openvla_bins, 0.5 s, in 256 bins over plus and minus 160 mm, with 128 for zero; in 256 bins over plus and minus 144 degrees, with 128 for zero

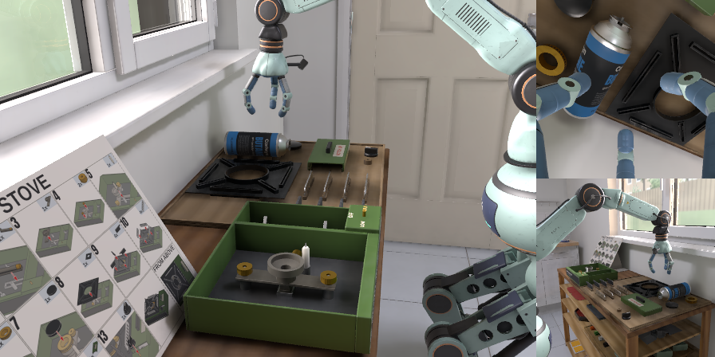R 2 -187 1396, -4 92 38, -23 36 -90, 74, tips 0 -45 147, 39 22 147, -39 23 147. Base. Camera 497, -3 -93 -37

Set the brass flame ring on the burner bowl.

128 128 128 128 128 128 132 128 128 128 128 128 128 128 128 128 127 72 128
